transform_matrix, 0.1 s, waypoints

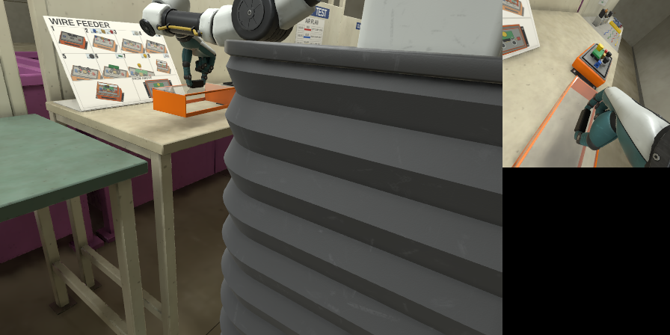R 619 -308 960, 0 0 -100, 6 -100 0, 28, tips 15 17 124, 15 76 125, 6 44 65, -9 40 58, -21 40 53. Base. Camera -79 374 1089, 53 -76 -38, -80 -59 6
matrix: 0.998 0.064 0.001 0.619 0.064 -0.998 0.000 -0.308 0.001 0.001 -1.000 0.960; gripper: 0.028; thumb: 0.015 0.017 0.124; index: 0.015 0.076 0.125; middle: 0.006 0.044 0.065; ring: -0.009 0.040 0.058; little: -0.021 0.040 0.053
base: 0.000 0.000 0.000

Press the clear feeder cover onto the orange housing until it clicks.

matrix: 0.997 0.074 -0.005 0.614 0.074 -0.997 -0.003 -0.330 -0.005 0.003 -1.000 1.001; gripper: 0.013; thumb: 0.016 0.036 0.121; index: 0.017 0.057 0.121; middle: 0.006 0.044 0.064; ring: -0.010 0.041 0.057; little: -0.021 0.040 0.051
base: 0.000 0.001 -0.001
